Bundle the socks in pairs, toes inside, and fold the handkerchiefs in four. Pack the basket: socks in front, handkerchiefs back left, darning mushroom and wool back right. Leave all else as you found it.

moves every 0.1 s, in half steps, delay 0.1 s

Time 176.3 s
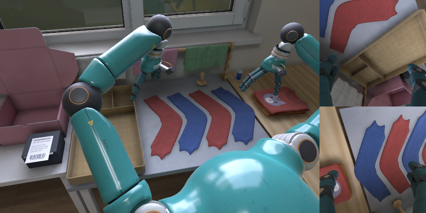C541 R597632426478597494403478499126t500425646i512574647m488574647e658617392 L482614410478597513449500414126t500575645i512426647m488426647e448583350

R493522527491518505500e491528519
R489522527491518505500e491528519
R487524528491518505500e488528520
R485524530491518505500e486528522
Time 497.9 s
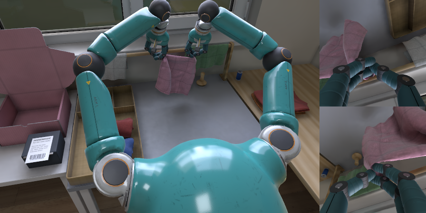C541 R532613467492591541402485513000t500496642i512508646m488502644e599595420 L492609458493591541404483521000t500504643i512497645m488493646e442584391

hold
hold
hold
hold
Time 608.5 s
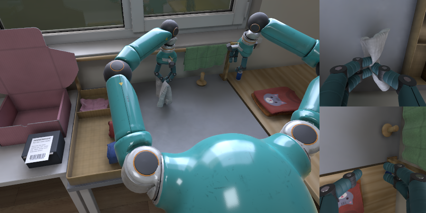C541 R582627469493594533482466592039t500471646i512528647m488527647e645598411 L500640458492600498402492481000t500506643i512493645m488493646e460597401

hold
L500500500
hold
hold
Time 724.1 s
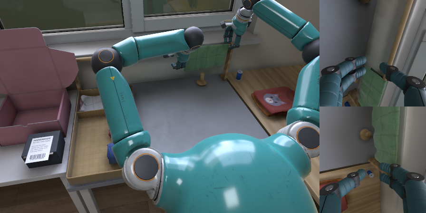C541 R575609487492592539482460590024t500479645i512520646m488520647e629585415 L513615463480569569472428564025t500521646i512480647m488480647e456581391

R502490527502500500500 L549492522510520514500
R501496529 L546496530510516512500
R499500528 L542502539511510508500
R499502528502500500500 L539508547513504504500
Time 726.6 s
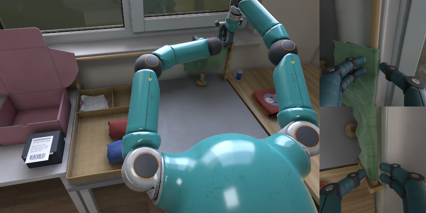C541 R575617508494594532482467593024t500479645i512520646m488520647e605590424 L537621496482547587491411546025t500521646i512480647m488480647e486592403

L500500500
hold
hold
R500504500 L500500502
R500506502 L499502506
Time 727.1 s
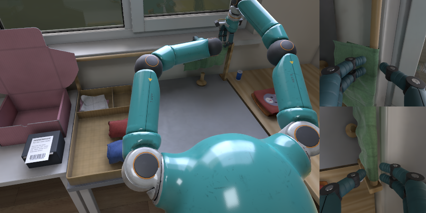C541 R575617508494594532482467593024t500479645i512520646m488520647e604590425 L538621496482546587491411546025t500521646i512480647m488480647e486592403

R499508504 L499504508
R499508504 L499506508
R499510504 L497506508
R499510504 L496504510
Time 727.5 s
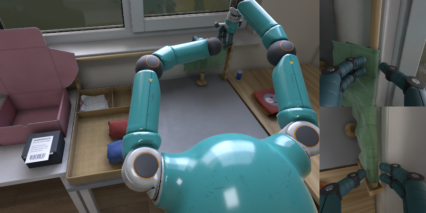C541 R575619509494595532482467593024t500479645i512520646m488520647e604591425 L537622498482546587491411546025t500521646i512480647m488480647e486593403

R500510502 L498504510
R500508502 L499506508
R502508502 L499506506
R500506502 L499502506
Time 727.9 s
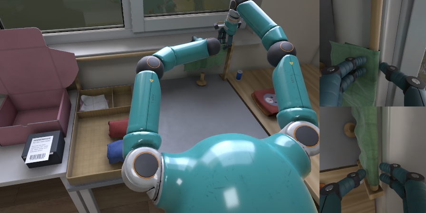C541 R575621509494594532482467593024t500479645i512520646m488520647e604592425 L537623499483546587491411546025t500521646i512480647m488480647e487594404

R500504502
L500500500
hold
hold
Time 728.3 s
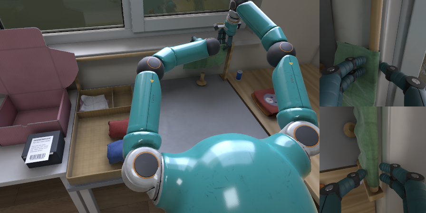C541 R575622510494594532482467593024t500479645i512520646m488520647e604593426 L537623500483546587491411546025t500521646i512480647m488480647e487595404

hold
hold
Ri500501500
hold
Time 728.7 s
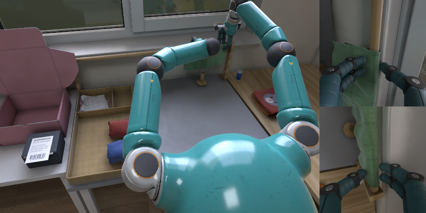C541 R575622510494594532482467593024t500479645i512520646m488520647e604593426 L537623500482546587491411546025t500521646i512480647m488480647e487595404

hold
Rt500501500m500499500 Lt500498500i500501500m500501500
Rt500504499i500498500m500497499 Lt500495498i500504499m500504499
Rt500506498i500496499m500495498 Lt500499500i500501500m500501500
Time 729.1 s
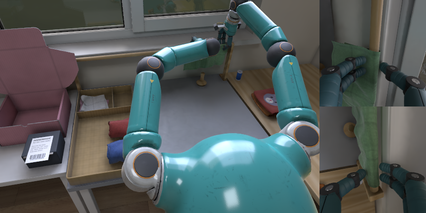C541 R575622510494594532482467593024t500479645i512520646m488520647e604593426 L537623500482546587491411546024t500521646i512480647m488480647e487595404

Rt500506498i500495499m500495499 Lt500496499i500503499m500503499
Rm500496499 Lt500494499i500504499m500505499
Lt500494498
Rt500503499i500497499m500496499 Lt500495498i500504499
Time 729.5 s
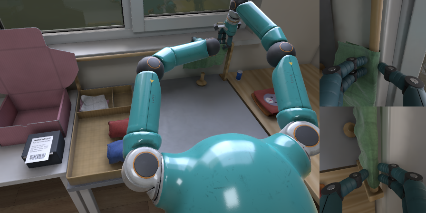C541 R575622510494594532482467593016t500484644i512517646m488517646e604593426 L537623500482546587491411545017t500517645i512483646m488483646e487595404

Lt500495498i500504499m500504499
hold
hold
hold
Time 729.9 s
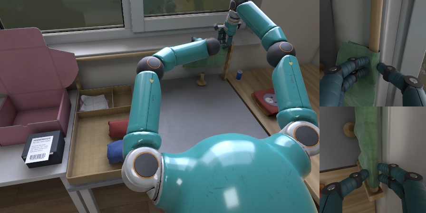C541 R575622510494594532482467593015t500484644i512516646m488517646e604593426 L537623500482546587491411545014t500516644i512485646m488484646e487595404

hold
hold
hold
hold
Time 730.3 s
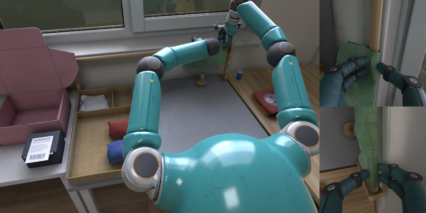C541 R575622510494594532482467593015t500484644i512516646m488517646e604593426 L537623500482546587491411545014t500516644i512485646m488485646e487595404

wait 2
R500500500t500504499i500496499m500495499 Lt500494498i500504499m500504499
R500498498t500508498i500493498m500492498 L500500500t500490497i500507498m500508498
Rt500509497i500492498m500491497 L500500498t500489496i500508497m500508497
R500498500i500492498 L500500498
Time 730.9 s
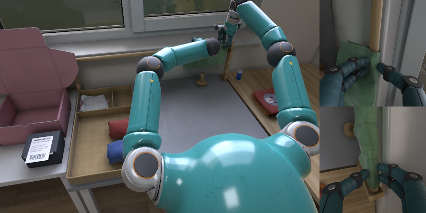C541 R575621509494594532482467593013t500486643i512516645m488516646e604592425 L537623500482546587491411545013t500515644i512485646m488485646e487595404

R500500500t500503499i500496499m500495498 L500500500t500496499i500503500m500504499
R500502500t500497501i500499500m500499500 Lt500502501i500499501m500500501
R502502500t500497502m500499501 L500500500t500501501i500500501m500500501
R502500500t500498501i500499500 Lt500499501i500501500m500502500
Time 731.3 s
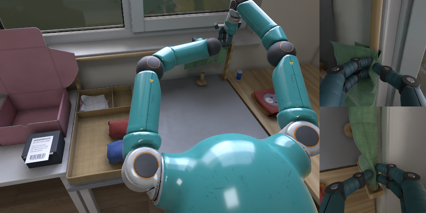C541 R575620509494594533482467593005t500491642i512513645m488512645e604592425 L537623499482546587491411546003t500509642i512489645m488489645e487594404

R500498500t500501501i500498500m500497500 L500500500i500503499m500503499
R500498500t500503499i500497499m500496499 L500498498t500496499i500503499m500504499
R500498500t500504499i500496499m500495498 Lt500495498i500504499m500505499
R500498498t500505498i500495499m500495498 L500500498t500494498i500505499m500505499
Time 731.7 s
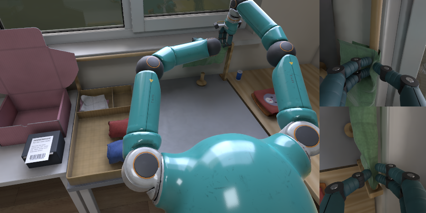C541 R575620509494594532482467593005t500490643i512512645m488512645e604592425 L537622499482546587491411545001t500509643i512490645m488490645e487594404

R500496498m500495499 L500498498t500495498i500505499m500505498
Rt500504499i500495499m500495499 L500498498t500494498i500506499m500506498
R500498500t500504499i500495499m500495499 L500498498t500493497i500506498m500506498
R500498500t500505498i500495498m500494498 L501498496m500506498
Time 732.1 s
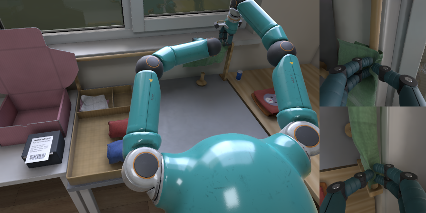C541 R575619509494594532482467593000t500493642i512508644m488508644e604592425 L537622498482546587491411546000t500506643i512493645m488492645e487594404

R500498500t500506498i500495498 Lt500493497i500506498m500506498
Ri500494498
hold
Rm500494498 Lt500492497m500507498
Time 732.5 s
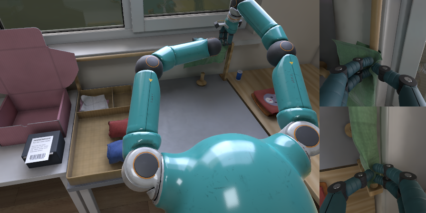C541 R575619509494594532482467593000t500494642i512508645m488507644e604591425 L537622497482546587491411545000t500506643i512493645m488493645e486593403

Rt500506497
Rt500507497 Li500506497
Li500507497m500508497
Lt500492496
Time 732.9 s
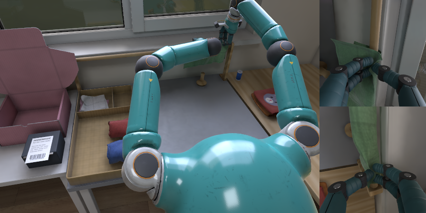C541 R575619509494594532482467593000t500494643i512508645m488507645e604591425 L537622497482546587491411545000t500506644i512493645m488493646e486593403

Ri500493497
hold
hold
hold
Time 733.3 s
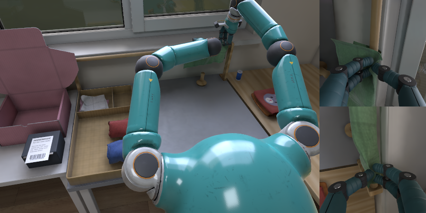C541 R575619509494594532482467593000t500494643i512508645m488507645e604591425 L537622497482546587491411546000t500506644i512493645m488493646e486593403

hold
R500492498502500500500 L500490502494500499500
R501482496506500501500 L500480502490500498500
R501474494510500502500 L500470502487500496500
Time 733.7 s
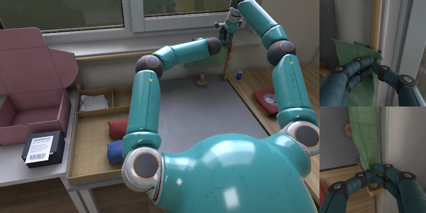C541 R575618509494594533482467593000t500494643i512508645m488507645e604591425 L537621498483548586491412547000t500506644i512493645m488493646e487593403

R503470494512500502500e533482487 L500466502485500495500
R501468494512500504500e529478487 L500464502482500497500
R501468494510500504500e522484488 L500466502482500497500
R501470494512500502500 L500464502484500497500
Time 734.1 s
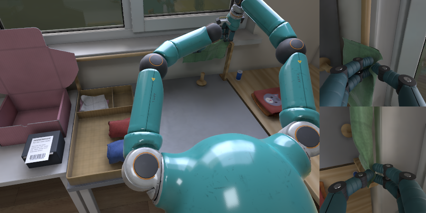C541 R575612508492591540482459590000t500494643i512507645m488507645e611588422 L537614498484558580488419557000t500506644i512493645m488493646e491591402

R501470494514500502500 L500464502486500498500
R503468492512500502500 L500464498488500498500
R501468492512500504500 L501466496488500498500
R499470492514500502500 L498466498490500496500
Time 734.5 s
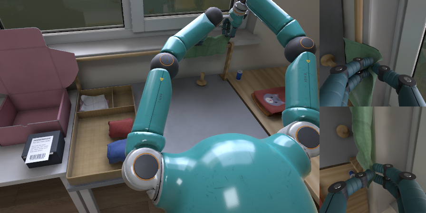C541 R576605506491587548483451586000t500494643i512507645m488507645e616585420 L537607498485567573487426566000t500506643i512493645m488493646e500590400

R503472492512500502500 L498478498492500499500e582510473
R501482496508498501500 Le556510481
L500500500
R498500500500500500500
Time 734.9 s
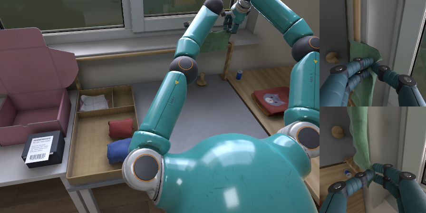C541 R576599505489583555484444581000t500494643i512507645m488507645e621584418 L537602497486571569486430570000t500506643i512493645m488493646e514590396

hold
R500500500
hold
hold
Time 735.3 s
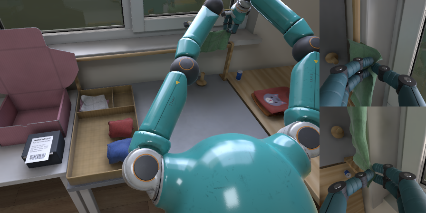C541 R576599505489583555484444581000t500494643i512507645m488507645e621584418 L537602497486571569486430570000t500506643i512493645m488493646e515591395

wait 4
L500498500
R499494492502500500500 L499490496502500498500e462484510
R497490483506500501500 L498484488504500501500e423474513
R494484477508500503500 L491482478506500501500e417470512
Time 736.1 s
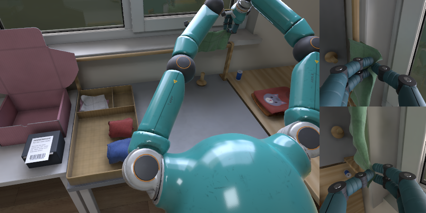C541 R576599504489582556484443580000t500494643i512507645m488507645e622584417 L537601497486570570486429569000t500506643i512493645m488493646e512589396

R494482473508500503500 L494476475506500501500e435474501
R497484469 L492478472e454476494
R495484469502500500500e515502494 L495478471
R495488469 L493484470496500499500
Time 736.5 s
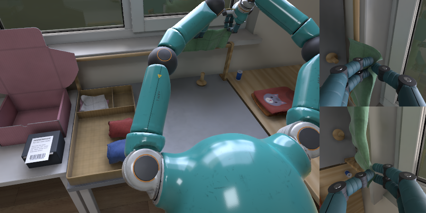C541 R575595498488579560485439578000t500494643i512507645m488507645e627583414 L535596491485568572487426566000t500506643i512493645m488493646e497583397

R493492468 L493486470494500497500
R493494468498500500500e509502497 L493488468494500497500
R491500468496500499500m500494498e506508503 L493492468492502499500
R489506470494500499500e502506502 L489500470490500498500
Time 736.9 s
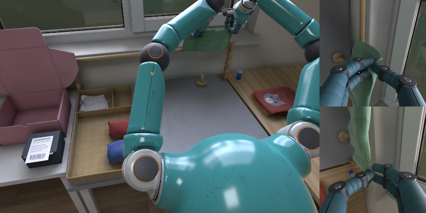C541 R573593491488579560485439578000t500494643i512507645m488507645e630583413 L534593484486570570486429569000t500506643i512493645m488493646e491579396

R489510472492500499500 L487506469488500498500
R487510469492500499500 L487510469488500498500
R487510469492500499500m500494497 L487510469488500498500
R487512471492500499500 L487512469488500498500
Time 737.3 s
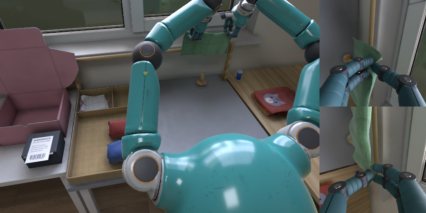C541 R571595484489583555484444581000t500494643i512507645m488506645e630584414 L531595477488576564485435574000t500506643i512493645m488493646e486578395

R486514473492500499500 L487512471488500498500
R484516477492500499500 L486514475488500498500
R483520481490500498500 L484518477488500498500
R480522485490500498500 L481522483488500498500
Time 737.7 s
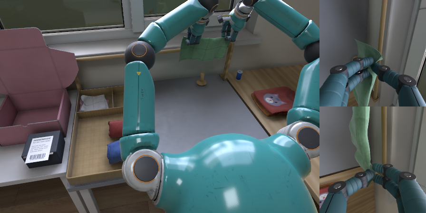C541 R567599478490586551484449584000t500494643i512507645m488506645e630584414 L528598471489581557484442580000t500506643i512493645m488493646e480578395

R478524486492500499500 L478524484488500496500
R478524486492500499500 L478524486488500496500
R480524487492500499500 L480524487488500498500
R480524487490500498500 L480524487488500498500
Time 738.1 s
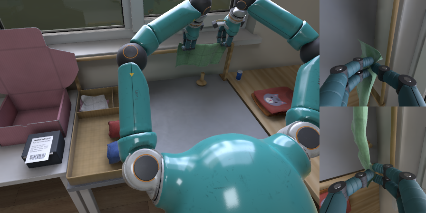C541 R563604475491589545483454587000t500494643i512507645m488506645e627585415 L523603468491586550483449584000t500506643i512493645m488493646e474579396

R482524487492500499500 L480524487488500498500
R489514492496500499500 L487514492492500499500
R496504497 L496504497
hold
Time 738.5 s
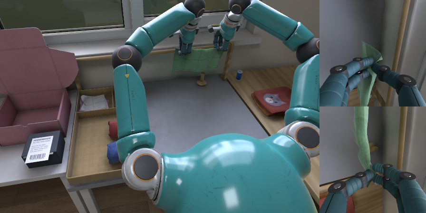C541 R560608473492591541483458589000t500494643i512507645m488506645e625586417 L520607465492589544483455588000t500506643i512493645m488493646e470581396

hold
hold
R491510494496500499500 L491510494496500499500
R482520489492500499500 L484520487490500498500
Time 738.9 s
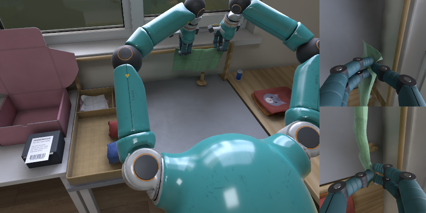C541 R560608473492591541483459589000t500494643i512507645m488506645e625586417 L520607465492589544483455588000t500506643i512493645m488493646e470581396

R478526486492500499500 L478526486488500498500
R480524487492500499500e489500504 L478526486488500498500
R480524488492500499500e485498506 L478524488488500496500
R477522492492500499500 L477524490490500496500
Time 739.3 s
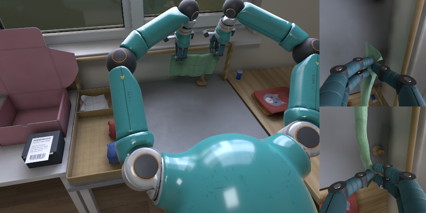C541 R555613469493593535482464592000t500494643i512507645m488506645e622586418 L516613462493593536482463591000t500506643i512493645m488493646e465583396

R474524496492500499500 L475524494492500499500
R474524498492500499500 L474524498492500499500
R474522500494500499500 L474524500492500499500
R474522500494500499500 L472522499492500499500
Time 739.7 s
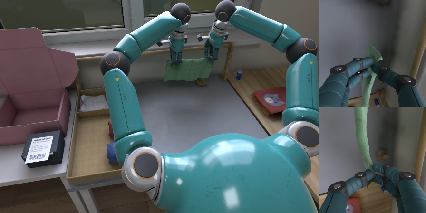C541 R550618468494595529482470594000t500494643i512507645m488506645e618587420 L510618461495595530482469593000t500506643i512493645m488493646e460586396

R474522500492500499500 L472522499492500499500
R474524500492500499500 L472522499492500499500
R473522502494500499500 L472522499494500499500
R474522500494500499500 L472524499494500499500
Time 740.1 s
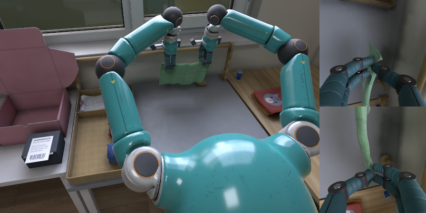C541 R544623468495597524482475595000t500494643i512507645m488506645e612589423 L504623461496597525481475595000t500506643i512493645m488493646e456589396

R474522500494500499500 L474524500492500499500
R474524500494500499500 L474524500492500499500
R474522500494500499500 L472524499494500499500
R472522499494500499500 L472522499494500499500
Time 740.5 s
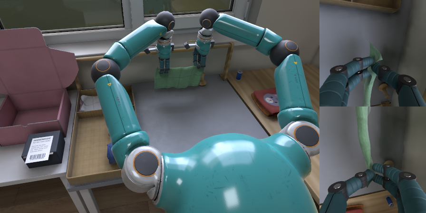C541 R538628468496598520482480596000t500494643i512507645m488506645e606591425 L498628460496598520481480596000t500506643i512493645m488493646e452592396

R474522500494500499500e473504504 L472522499492500499500
R474522500494500499500 L474522500492500499500
R478518500494500499500 L478518500
R486514502 L484514499496500499500
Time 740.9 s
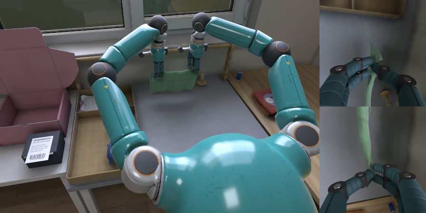C541 R532633468497599515482485597000t500494643i512507645m488506645e600592426 L492633460497599515481485597000t500506643i512493645m488493646e448595396

R492508501498500500500 L492508499
R498502500 L498502500
hold
hold
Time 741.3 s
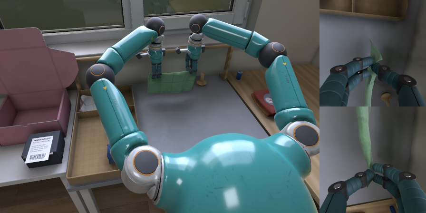C541 R531635468497599513482486597000t500494643i512507645m488506645e597594426 L490634460498599514481486597000t500506643i512493645m488493646e447597395

hold
hold
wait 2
R499504504 L499504504
R499508508 L499508508502500500500
